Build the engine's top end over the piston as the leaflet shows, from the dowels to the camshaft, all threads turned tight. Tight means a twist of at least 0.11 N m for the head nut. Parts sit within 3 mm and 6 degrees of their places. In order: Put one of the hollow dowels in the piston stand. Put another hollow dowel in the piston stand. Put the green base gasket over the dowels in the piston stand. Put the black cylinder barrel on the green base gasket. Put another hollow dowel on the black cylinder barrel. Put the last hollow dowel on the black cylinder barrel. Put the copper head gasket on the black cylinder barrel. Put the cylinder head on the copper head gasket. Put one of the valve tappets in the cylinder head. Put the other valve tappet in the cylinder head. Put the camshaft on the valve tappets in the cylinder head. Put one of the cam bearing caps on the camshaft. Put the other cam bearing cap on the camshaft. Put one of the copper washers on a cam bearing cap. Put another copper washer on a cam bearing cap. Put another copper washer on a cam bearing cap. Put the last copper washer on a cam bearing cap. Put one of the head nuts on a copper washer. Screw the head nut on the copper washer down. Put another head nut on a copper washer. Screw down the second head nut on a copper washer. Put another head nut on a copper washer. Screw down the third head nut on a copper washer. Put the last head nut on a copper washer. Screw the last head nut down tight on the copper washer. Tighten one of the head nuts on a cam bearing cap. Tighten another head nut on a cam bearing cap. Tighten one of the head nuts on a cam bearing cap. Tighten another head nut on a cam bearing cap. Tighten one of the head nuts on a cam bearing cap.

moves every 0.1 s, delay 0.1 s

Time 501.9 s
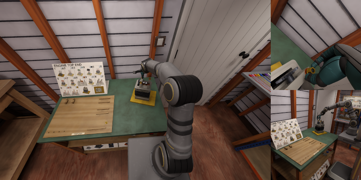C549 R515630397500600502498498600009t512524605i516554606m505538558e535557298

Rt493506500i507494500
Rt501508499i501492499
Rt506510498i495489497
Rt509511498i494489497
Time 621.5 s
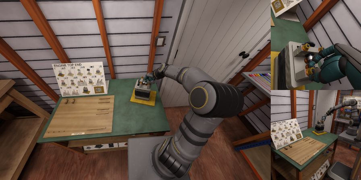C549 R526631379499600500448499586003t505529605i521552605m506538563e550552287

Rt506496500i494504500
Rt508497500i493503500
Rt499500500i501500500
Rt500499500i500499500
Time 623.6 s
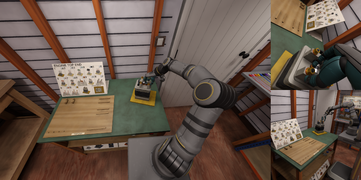C549 R526631379501600500409501540015t513520605i513559605m505537562e561561297

hold
R500499500500498500500
hold
hold
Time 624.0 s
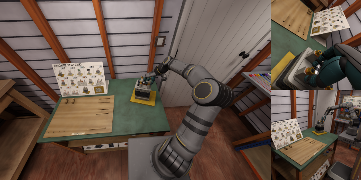C549 R526631379501600500405501531015t513520605i513559605m505537562e562563299

hold
R501500500
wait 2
Rt500506500i500495500
hold
Rt500506500i500495500
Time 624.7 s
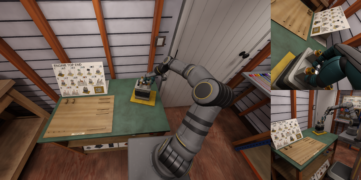C549 R526631379501600500405501531011t513523605i513557605m505537562e562563299

Rt500506500i500495500
Rt500505500i500495500
Ri500495500
Ri500498499
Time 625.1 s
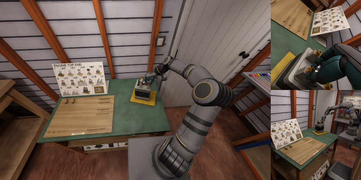C549 R526631379501600500405501531004t513528605i513551606m505537562e562563299

R500500501t501513495i502488495m500500499
Rt502524489i504478490m500500497
Rt504531484i506472485
R500500500500504501500
R500500500499511501500m500500497
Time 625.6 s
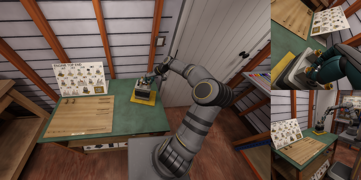C549 R526631379501600500405501531001t514530604i513549605m505537560e562563299

R501499500499518501500
R501499500500522501500t503529485
R501499500500522500500m500500497
R501499501500522500500
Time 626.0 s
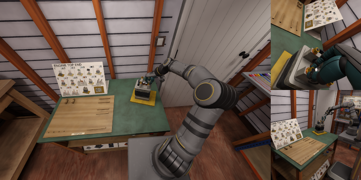C549 R526631379500600500413500550000t511530604i513549605m505537557e560560296

R501499501500522500500
R501499501501522500500t507529485m501500498
R501499501501522500500
R502499501500522500500
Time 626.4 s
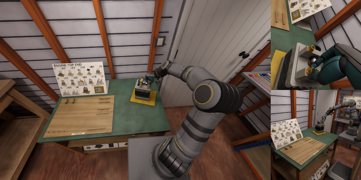C549 R526631379499600500430500571000t508531604i514549605m505537554e556556291

R502499501500523500500t510529486m500501498
R502499501500523500500
R502499501500522499500t512529485i505474486
R503499501500522499500
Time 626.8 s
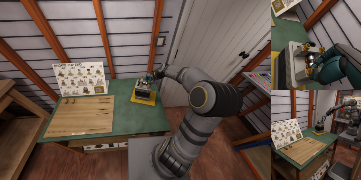C549 R527628377499600500451500587000t507531604i514548605m506538552e552550285

R503499501500518500500
R503499501500511500500
R503499501500505500500
Rt513529485
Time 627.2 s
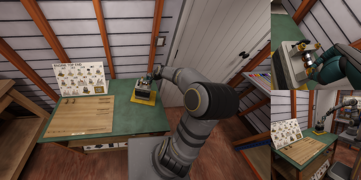C549 R527628377499600500468500595000t508530604i514548605m506538552e547548283

hold
hold
hold
hold
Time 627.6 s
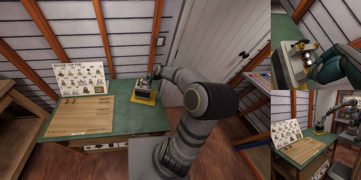C549 R527628377499600500469500595001t511530604i514549605m506538552e547548283

hold
R501500500500507500500
R501500500500515500500
R501500499500520500500
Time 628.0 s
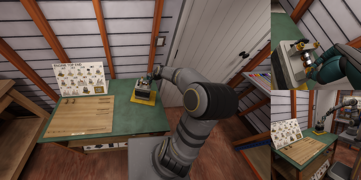C549 R526631379499600500473500596001t513530604i514549605m506538552e544551285

R501499499500522500500
R500500499500522500500
R500499500500522500500
R500499500500522500500
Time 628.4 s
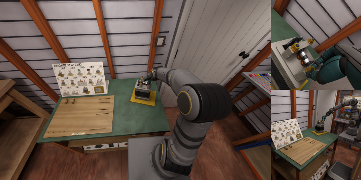C549 R526631379499600500499500600001t515530604i513549605m506538552e539550283

R500499500500522500500
R501499500500522500500
R501499500500521500500
R501499500500515500500
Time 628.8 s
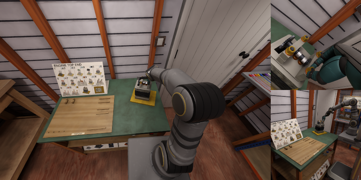C549 R526631379499600500524500597001t513530604i514549605m506538552e536550283

hold
R501499500500503500500
hold
hold
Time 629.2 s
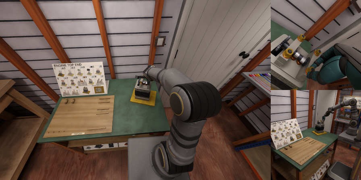C549 R526631379499600501534500594001t512530604i514549605m506538552e535550284

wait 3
R502499500500507500500
R502499500500515500500
R501499499500520500500
R501499499500522500500
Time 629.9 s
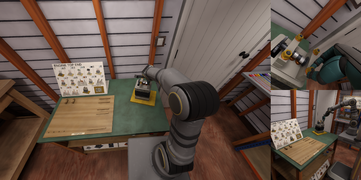C549 R527628377499600501542500591001t512530604i514549605m506538552e536547282

R501499499500522500500
R501499499500522500500t511530484i505474486
R502499499500522500500
R501499499500521500500
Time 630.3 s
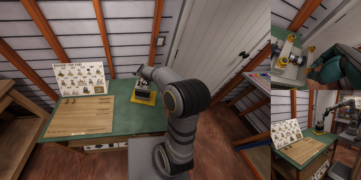C549 R527628377500600501564500577001t511530604i514549605m506538552e534549285

R501499499500521500500
R501499499500520500500
R501499499500515500500
hold
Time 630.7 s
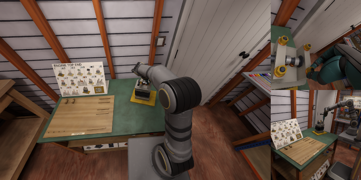C549 R526631379500600501581500558001t511530604i514549605m506538552e530554291

hold
hold
Rt513530484
hold
hold
R501499500
hold
Rt514530484
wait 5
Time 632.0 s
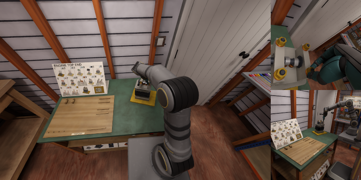C549 R526631379500600501584499555001t511530604i514549605m506538552e529555293

Rt511522491i503481492
Rt504507498i501494498
Rt500499500i500501500
Ri501501500
Rt499499500i500501500
R500500501t500498500i500501500
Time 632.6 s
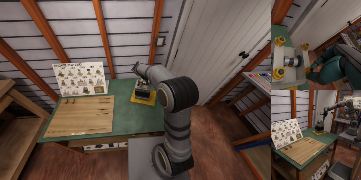C549 R526631379500600501584499555004t511528605i514551605m506538552e529555293

Rt501493500i500506500m500499502
Rt502491499i500509499m500499505
Rt501494500i499507500m500500506
Rt501497500i499502500m500500505
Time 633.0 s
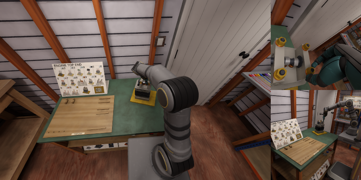C549 R526631379500600501584499554012t511522604i514557605m506537554e529555293

Rt501500500m499500505
hold
Rm500499503
Rm500500501
